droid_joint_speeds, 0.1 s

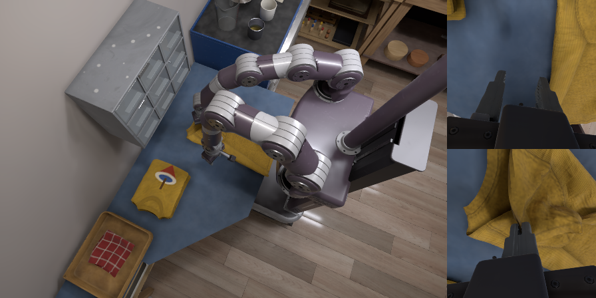R joints -25 78 12 56 -1 34 73, 511 16 833, 0 -1 -100, -74 -67 0, 3. L joints -4 42 36 98 -4 4 -8, 384 171 892, 0 0 -100, -26 -97 0, 43. Torso joints 843. Base. Camera 211 451 1957, 14 -30 -94, -91 -42 0

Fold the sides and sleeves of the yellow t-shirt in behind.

[-0.08, 0.35, -0.13, -0.34, -0.01, 0.16, 0.42, 0.94, 0.00, 0.00, 0.00, 0.00, 0.00, 0.00, 0.00, 0.54, 0.000, 0.000, 0.000, 0.00]
